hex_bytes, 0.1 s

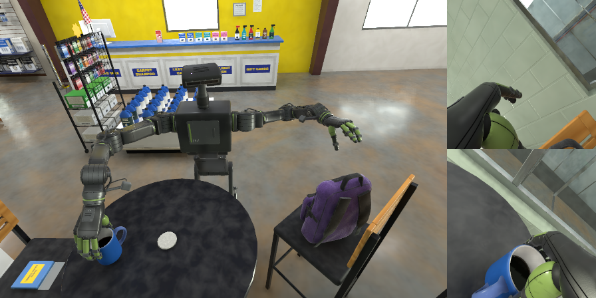R -407 650 414, -1 100 0, -5 -1 -100, 77, tips 14 0 126, 22 91 126, 4 92 125, -12 88 122, -28 89 109. L 478 535 757, 26 64 -72, -22 76 61, 96, tips 15 12 123, 24 -106 124, 6 -106 125, -10 -40 66, -21 -39 60. Camera 744, -2 58 81, 100 4 0

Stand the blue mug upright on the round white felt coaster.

90179B7F97F97FD7DC59F8008008008008008008008008008008008008008008007FA8037FE800800800000800800800800800800800800800800800800800800800
